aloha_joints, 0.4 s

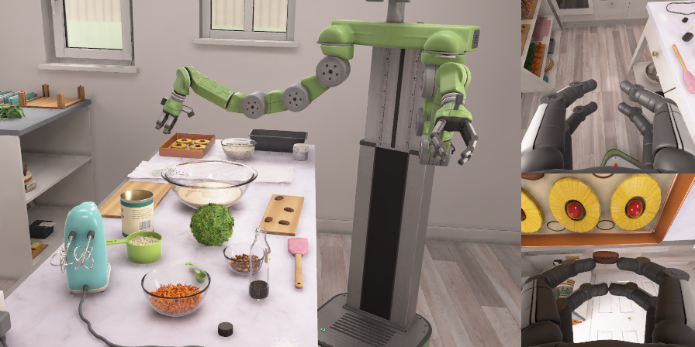R joints 71 49 14 51 150 108 45, 329 -844 993, 22 -36 -91, 86 51 0, 25, tips 18 -22 131, 18 18 131, -18 8 128, -18 -7 128. L joints 26 -26 84 95 127 138 -143, 475 385 1156, 64 30 -71, 43 -90 0, 31, tips 18 24 147, 18 -23 147, -18 -24 147, -18 23 147. Torso joints 702. Base. Camera 1854 785 1519, -77 -56 -30, -60 80 3
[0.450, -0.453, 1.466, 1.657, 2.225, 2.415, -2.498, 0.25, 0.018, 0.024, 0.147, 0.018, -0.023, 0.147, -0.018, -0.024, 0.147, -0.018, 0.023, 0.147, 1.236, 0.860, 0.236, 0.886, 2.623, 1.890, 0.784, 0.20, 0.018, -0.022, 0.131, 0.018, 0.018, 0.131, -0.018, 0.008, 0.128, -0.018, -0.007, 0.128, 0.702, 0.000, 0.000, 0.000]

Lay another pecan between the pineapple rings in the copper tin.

[0.448, -0.453, 1.467, 1.657, 2.223, 2.415, -2.498, 0.24, 0.018, 0.024, 0.147, 0.018, -0.023, 0.147, -0.018, -0.024, 0.147, -0.018, 0.024, 0.147, 1.235, 0.849, 0.228, 0.892, 2.633, 1.868, 0.795, 0.08, 0.018, -0.019, 0.129, 0.018, 0.013, 0.129, -0.018, 0.011, 0.129, -0.018, -0.009, 0.129, 0.702, 0.000, 0.000, 0.000]
